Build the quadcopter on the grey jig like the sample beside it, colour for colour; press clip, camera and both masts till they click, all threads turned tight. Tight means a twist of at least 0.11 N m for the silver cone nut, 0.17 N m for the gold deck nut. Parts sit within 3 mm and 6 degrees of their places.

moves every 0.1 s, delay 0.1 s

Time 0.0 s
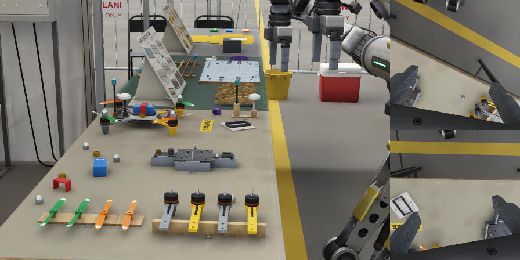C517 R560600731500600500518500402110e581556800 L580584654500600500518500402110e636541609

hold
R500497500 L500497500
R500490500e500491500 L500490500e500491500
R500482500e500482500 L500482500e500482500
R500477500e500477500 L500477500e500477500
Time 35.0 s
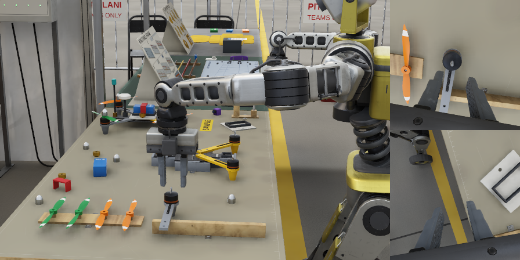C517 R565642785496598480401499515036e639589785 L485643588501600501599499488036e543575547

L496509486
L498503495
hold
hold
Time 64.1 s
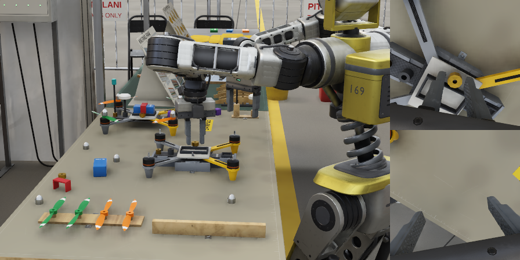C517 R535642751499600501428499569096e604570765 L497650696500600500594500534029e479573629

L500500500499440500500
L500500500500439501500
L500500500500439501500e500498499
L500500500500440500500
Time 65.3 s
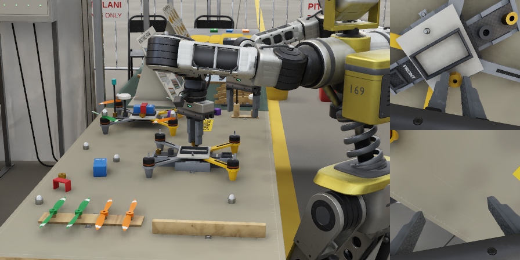C517 R535642751499600501428499569096e604570765 L497650696500600500431500572019e479572629

L500500500500537500500
L500500500500550500500e500499500
L500500500500557500500
L500500500500560500500e500499500
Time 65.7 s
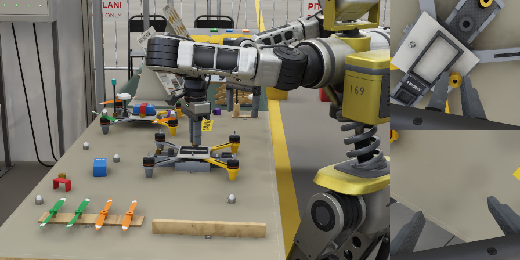C517 R535642751500600501428499569096e604570765 L497650696500600500470500595019e479572629

L500500500500561500500
L500500500500561500500e500499500
L500500500500560500500
L500500500500560500500
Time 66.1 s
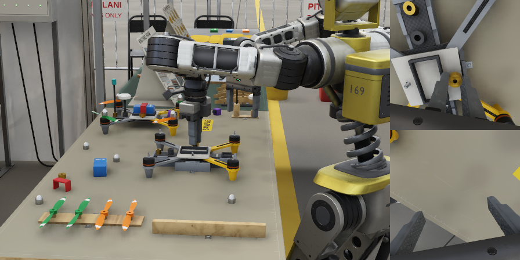C517 R535642751500600501428499569096e604570765 L497650696500600500556500583019e479572630

L500500500500561500500e500499500
L500501500500561500500
L500501500500561500500
L500501500500561500500e500499500
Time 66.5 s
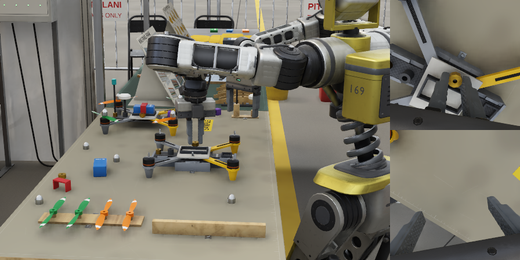C517 R535642751499600501428499569096e604570765 L497650696500600500600500509019e479572630

L500501500500561500500
L500501500500560500500
L500501500500560500500e500499500
L500501500500561500500
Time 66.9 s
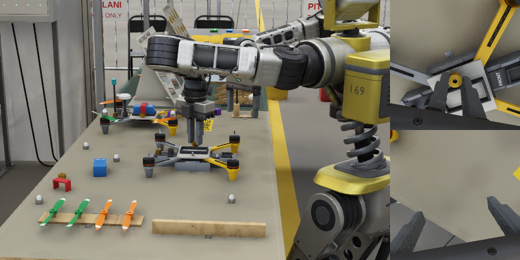C517 R535642751500600501428499569096e604570765 L497650696500600500569500428019e479572630

L500501500500561500500
L500501500500560500500
L500501500500561500500e500499500
L500501500500561500500
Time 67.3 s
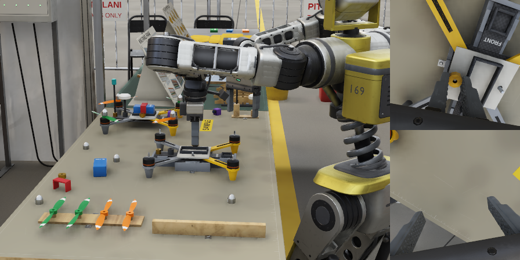C517 R535642751500600501428499569096e604570765 L497650696500600500488500401019e479573629

L500501500500561500500
L500501500500560500500e500500500
L500501500500559500500
L500501500500555500500
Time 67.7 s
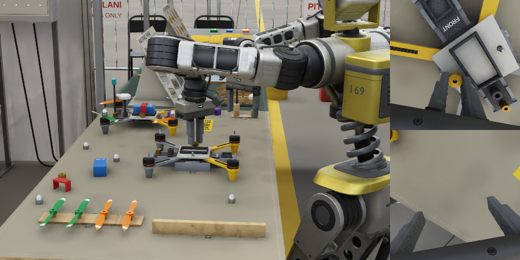C517 R535642751499600501428499569096e604570765 L497650696500600500410500457019e479572630

L500501500500546500500e500498500
L500501500500528500500
hold
hold
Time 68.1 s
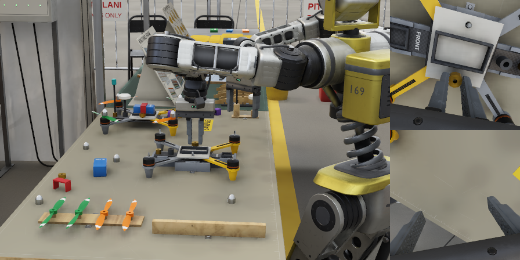C517 R535642751499600501428499569096e604570765 L497650696500600500401500511019e479572630

hold
L500501500500500500510
hold
hold
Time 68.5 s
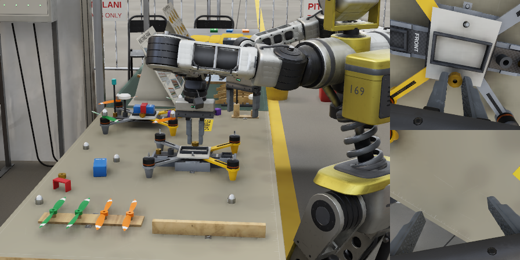C517 R535642751499600501428499569096e604570765 L497650696500600500401500511029e479572630

hold
L500499500500488500500
L500499500500466500500
L500500500500449500500
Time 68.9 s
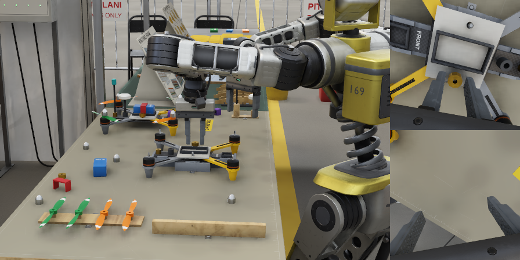C517 R535642751499600501428499569096e604570765 L497650696500600500400500498029e479572630

L500500500500442500500e500499500
L499500500500440500500
L500500500500439500500
L500500500500439500500e500499500
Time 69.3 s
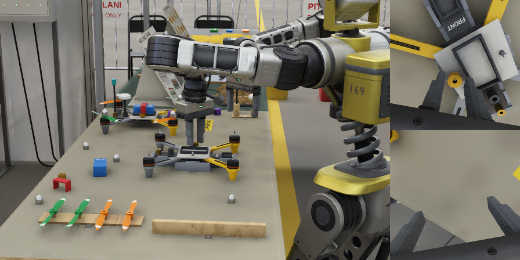C517 R535642751499600501428499569096e604570765 L497650696500600500445500417029e479573630

L500500500500440500500
L500500500500440500500
L500500500500439500500e500499499
L500500500500439500500
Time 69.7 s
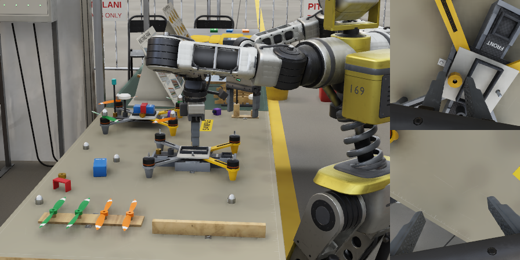C517 R535642751500600501428499569096e604570765 L497650696500600500530500405029e479572630

L500500500500440500500
L500500500500440500500e500499500
L500500500500439500500
L500500500500439500500
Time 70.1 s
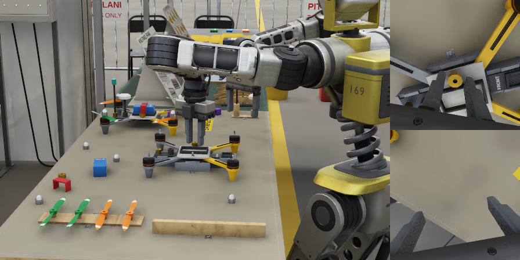C517 R535642751499600501428499569096e604570765 L497650696500600500593500464029e479572630

L500500500500439500500e500498499
L500500500500439500500
L500500500500440500500
L500501500499440500500
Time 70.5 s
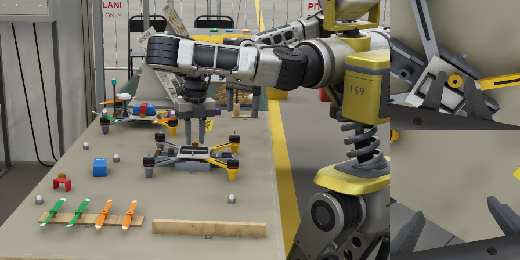C517 R535642751500600501428499569096e604570765 L497650696500600500587500550029e479572629

L500500500499439500500e500498502
L500500500500439500500
L500500500500440501500
L500500500500440500500e500499499
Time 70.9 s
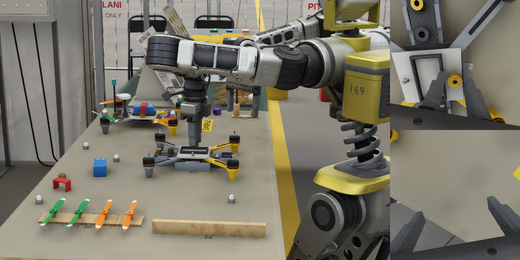C517 R535642751499600501428499569096e604570765 L497650696500600500515500599029e479572630

L500500500500439500500
L500500500500440500500
L500500500500443500500
L500500500500457500471e500499500
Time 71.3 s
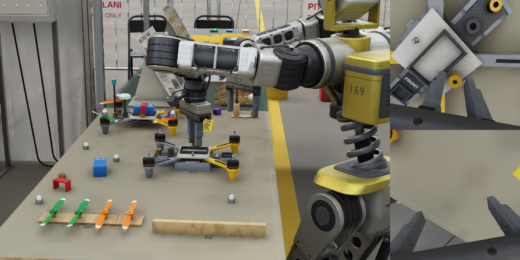C517 R535642751500600501428499569096e604570765 L497650696500600500442500581029e479572629

L500500500499478500500
hold
hold
L500500500500513500500
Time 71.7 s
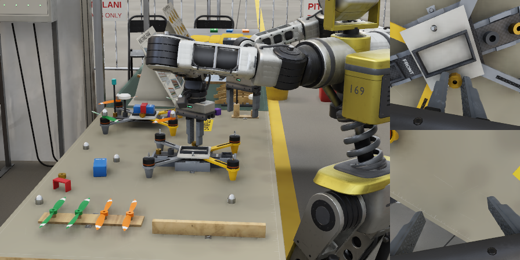C517 R535642751499600501428499569096e604570765 L497650696500600500421500561020e479572630

L500500500500534500500
L500500500500551500500e500498499
L500500500500558500500
L500500500500560500500
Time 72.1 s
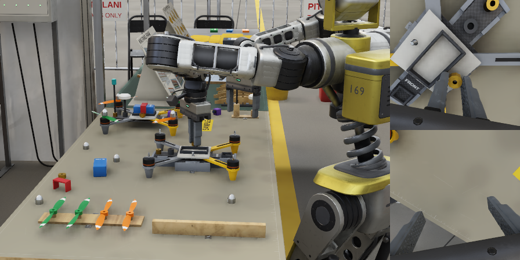C517 R535642751500600501428499569096e604570765 L497650696500600500464500593020e479572630

L500500500500560499500
L500500500500561499500e500497499
L500500499500561500500
L500500500500561500500
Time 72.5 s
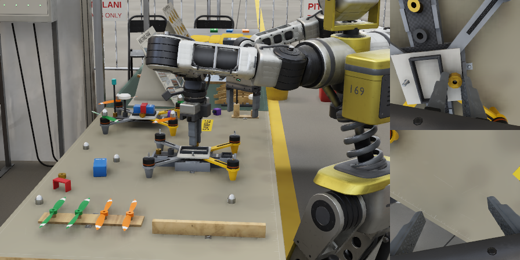C517 R535642751499600501428499569096e604570765 L497650696500600500550500587020e479572630

L500500500500560500500
L500500500500560500500e500499500
L500500499500561500500
L500500499500561500500
